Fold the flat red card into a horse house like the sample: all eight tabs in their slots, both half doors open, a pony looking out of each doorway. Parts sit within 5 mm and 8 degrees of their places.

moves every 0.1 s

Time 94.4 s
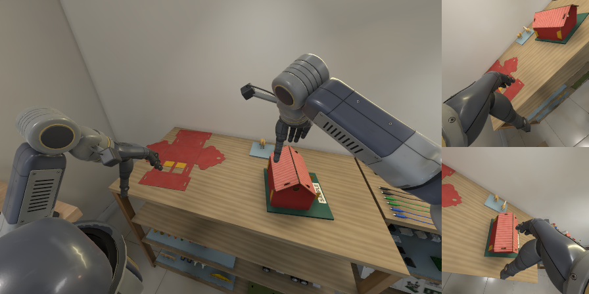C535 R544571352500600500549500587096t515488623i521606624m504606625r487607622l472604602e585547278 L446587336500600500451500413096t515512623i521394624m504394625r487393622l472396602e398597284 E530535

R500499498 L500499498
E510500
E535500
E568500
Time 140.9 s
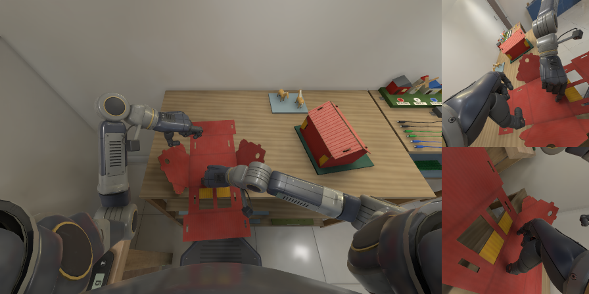C558 R495660314494590544400497492052t506502624i511593626m506543573r490541564l478539559e596612271 L473620333517598505406518471028t516483607i516423607m506457574r490460566l478461560e432625270 E500558

L493505524498481503500e497499501
L494505524498481502500
L494506524499481502500
L495507524499482503500
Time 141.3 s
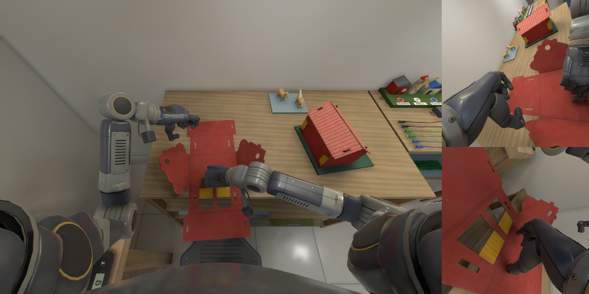C558 R495660314494590544400497492052t506501624i511593626m506543573r490541564l478539559e596612271 L470622343512599506418513444028t516483607i516423607m506457574r490460566l478461560e431624271 E500558

L496508524498482503500
L497509525498482503500
L498511526498481502500
L499512526497481502500
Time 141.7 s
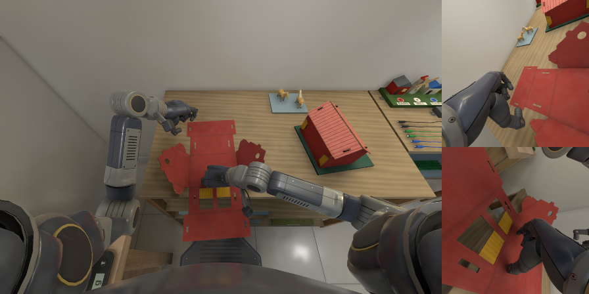C558 R495660314494590544400497492052t506502624i511593626m506543573r490541564l478539559e596612271 L469627354506600505437508423028t516483607i516423607m506457574r490460566l478461560e432624274 E500558

L500513527497482502500
L500515528497482502500
L501516528496482502500
L503517528496482502500
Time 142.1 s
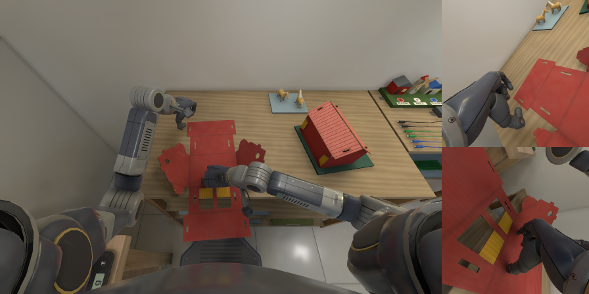C558 R495660314494590544400497492052t506501624i511593626m506543573r490541564l478539559e596612271 L469633366503600499461500408028t516483607i516423607m506457574r490460566l478461560e434621279 E500558

L503518528496482502500
L503519529496482502500
L504520529496482502500
L504521529496482502500
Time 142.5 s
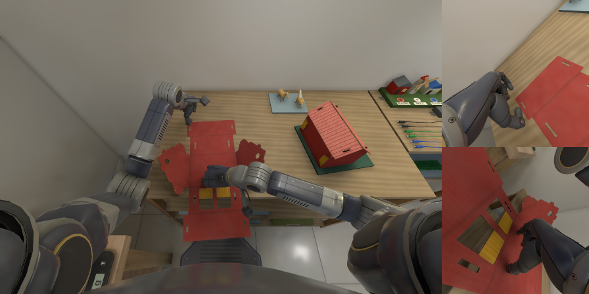C558 R495660314494590544400497492052t506502624i511593626m506543573r490541564l478539559e596612271 L471641378501600493487493401028t516483607i516423607m506457574r490460566l478461560e438617288 E500558

L503525527496482501500
L503530524496484501500
L502535516498490501500
L500535506499496500500
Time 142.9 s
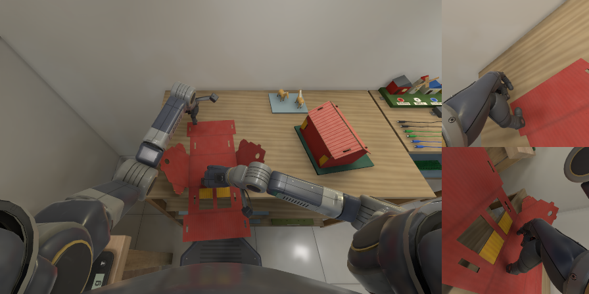C558 R495660314494590544400497492052t506502624i511593626m506543573r490541564l478539559e596612270 L472655386501599488507488401028t516483607i516423607m506457574r490460566l478461560e443612295 E500558

L499523501500499500500
L499509500
hold
hold
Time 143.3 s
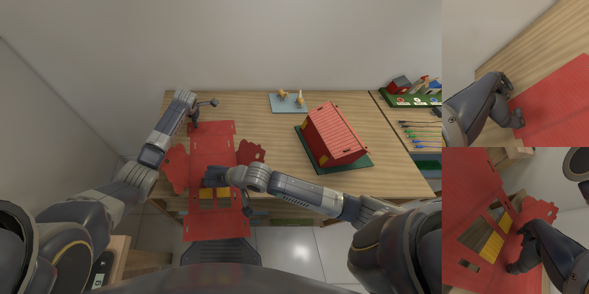C558 R495660314494590544400497492052t506502624i511593626m506543573r490541564l478539559e596612271 L472659386501599488507488401028t516483607i516423607m506457574r490460566l478461560e444613294 E500558

hold
hold
hold
L499501500
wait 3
L500508500
L501514500
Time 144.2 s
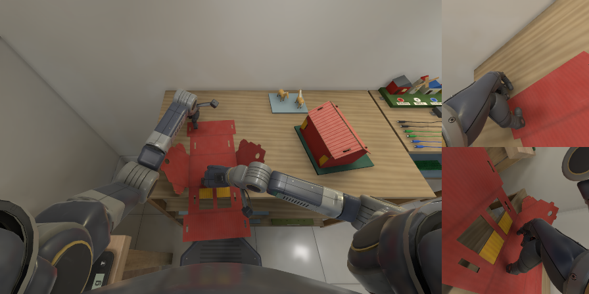C558 R495660314494590544400497492052t506502624i511593626m506543573r490541564l478539559e596612271 L472661385501599488507488401028t516483607i516423607m506457574r490460566l478461560e444613294 E500558

L501513500
L500508500
L500505498
L500502496
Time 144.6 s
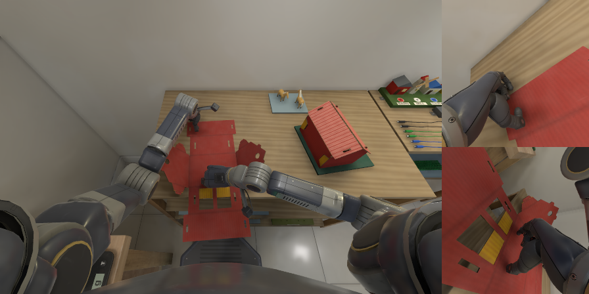C558 R495660314494590544400497492052t506502624i511593626m506543573r490541564l478539559e596612271 L473664385501599488507488401028t516483607i516423607m506457574r490460566l478461560e444614293 E500558

L500501495
L499501494
L499501494
L500501495
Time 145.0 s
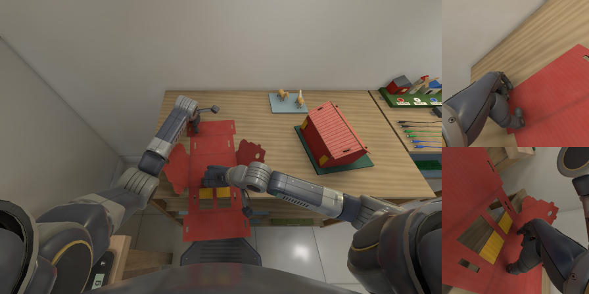C558 R495660314494590544400497492052t506501624i511593626m506543573r490541564l478539559e596612271 L473663382501599489507489401030t516483607i516421607m506457574r490460566l478461560e444616290 E500558

hold
L499501498i500503500
L499497498i500504500
L499492498i500505500
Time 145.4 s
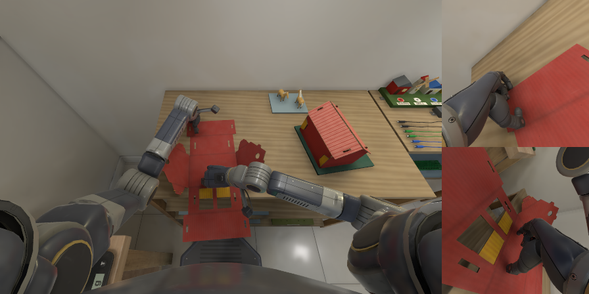C558 R495660314494590544400497492052t506502624i511593626m506543573r490541564l478539559e596612270 L473662381501599489507489401031t516483607i515419608m506457574r490460566l478461560e443616289 E500558

L499488498i501507499e496498502
L499487497
L499485496i501508498
L500484494i501509498
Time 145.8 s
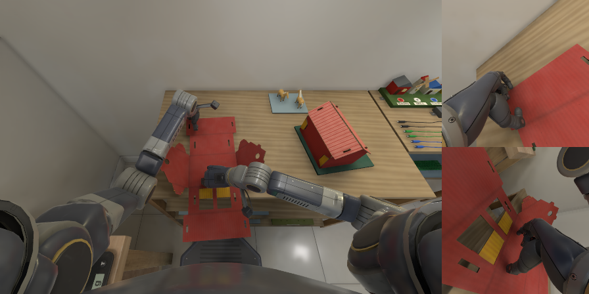C558 R495660314494590544400497492052t506501624i511593626m506543573r490541564l478539559e596612270 L473655381501599489507489401030t516483607i516419609m506457574r490460566l478461560e442616290 E500558

L500483491
L500483489i501510498
L500484485i501511497
L500487483i501512497
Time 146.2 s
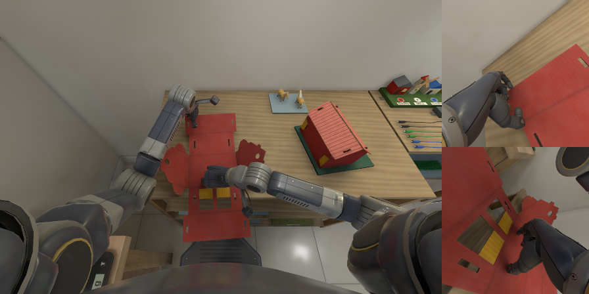C558 R495660314494590544400497492052t506501624i511593626m506543573r490541564l478539559e596612270 L473646377501599490507490401031t516483607i515417608m506457574r490460566l478461560e442616289 E500558

L500495487i502514497
L500502492i502515496
Li502513497
Li499497501
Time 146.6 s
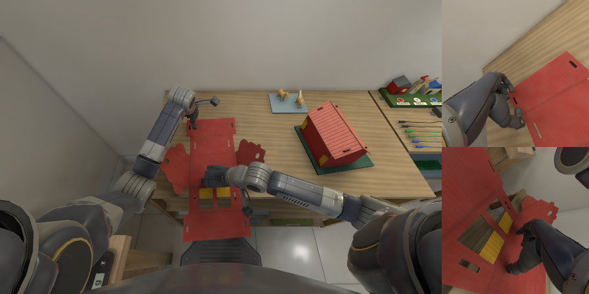C558 R495660314494590544400497492052t506502624i511593626m506543573r490541564l478539559e596612271 L473646374501599488507488401024t516483607i518432605m506457574r490460566l478461560e442617288 E500558

Li499492503
Li499492502
hold
L500500502
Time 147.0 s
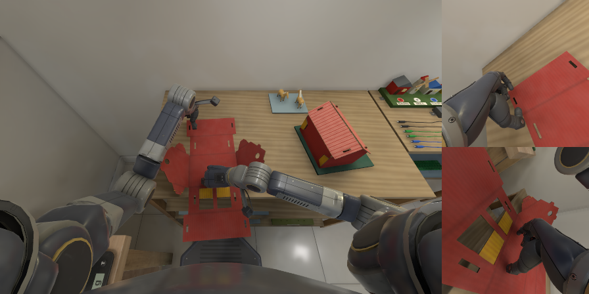C558 R495660314494590544400497492052t506502624i511593626m506543573r490541564l478539559e596612271 L473646374501599488507488401028t516483607i516423607m506457574r490460566l478461560e442617288 E500558

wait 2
L499501501
hold
L498504509
L497510522
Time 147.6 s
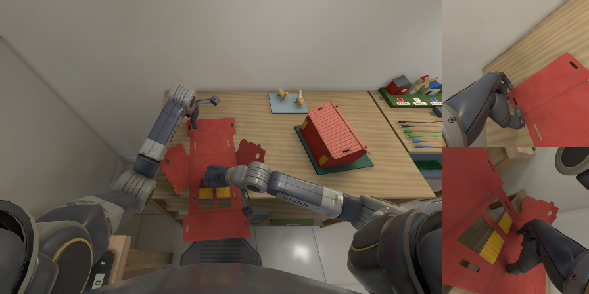C558 R495660314494590544400497492052t506502624i511593626m506543573r490541564l478539559e596612271 L473646376501599488507488401029t516483607i516423607m506457574r490460566l478461560e442616289 E500558

L497516527
L497523521
L498528513
L499529507
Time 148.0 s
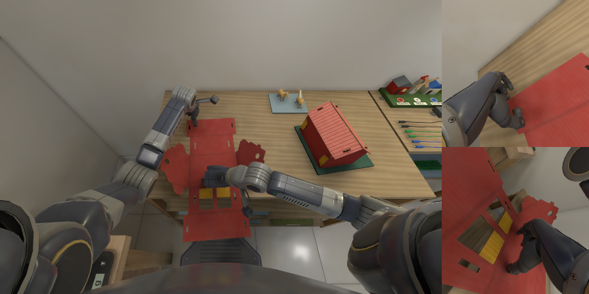C558 R495660314494590544400497492052t506502624i511593626m506543573r490541564l478539559e596612271 L473656385501599488507488401029t516483607i516423607m506457574r490460566l478461560e443613294 E500558

L499525502
L499518497
L500511493
L500505490
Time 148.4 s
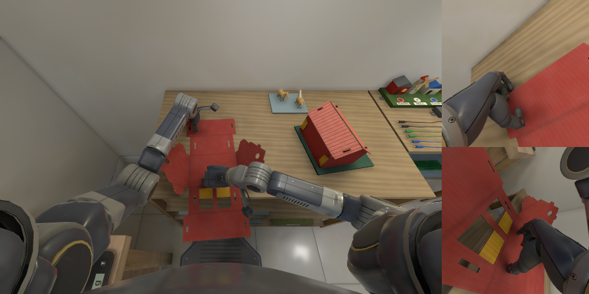C558 R495660314494590544400497492052t506502624i511593626m506543573r490541564l478539559e596612271 L473663384501599488507488401028t516483607i516423607m506457574r490460566l478461560e444615292 E500558

L500502489
L500501488
L500499489i500502500
L500492493
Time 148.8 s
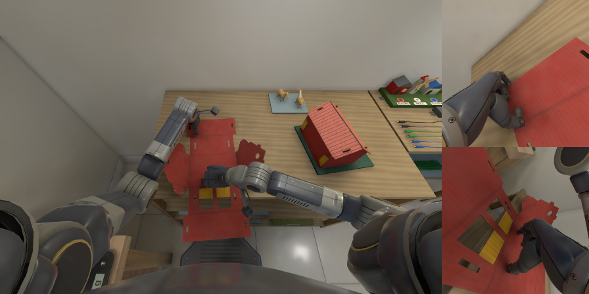C558 R495660314494590544400497492052t506501624i511593626m506543573r490541564l478539559e596612270 L473663379501599489507489401030t516483607i516420608m506456575r490460566l478461560e443618288 E500558

L500487495i500505499
L500485497
L500483496i500506499
L500481494i501506498e495499501
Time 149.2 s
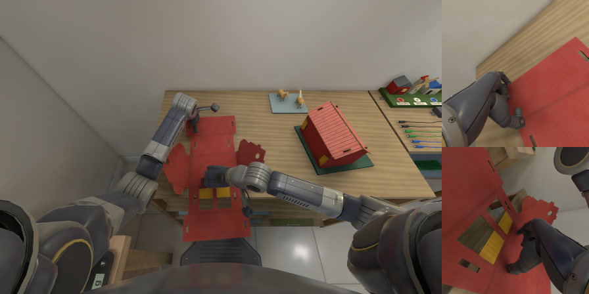C558 R495660314494590544400497492052t506501624i511593626m506543573r490541564l478539559e596612270 L473656378501599489507488401030t516483607i516420609m506457574r490460566l478461560e443618288 E500558

L500479492i501507498
L500477490
L500476486i501508497
L501476483i501509497
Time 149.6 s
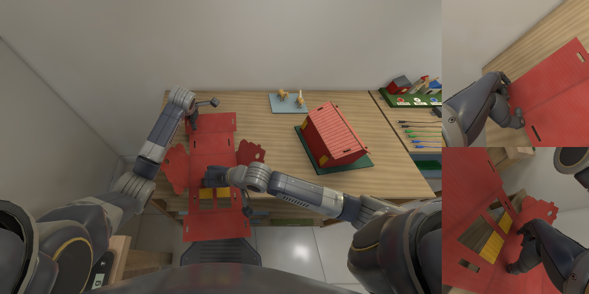C558 R495660314494590544400497492052t506501624i511593626m506543573r490541564l478539559e596612270 L473646373501599489507489401030t516483607i516419609m506458573r490460566l478461560e441618287 E500558

L501477480i501510496m499498501
L501477477i501511496
L501478474i501512495
L502481470i502514495m500498503
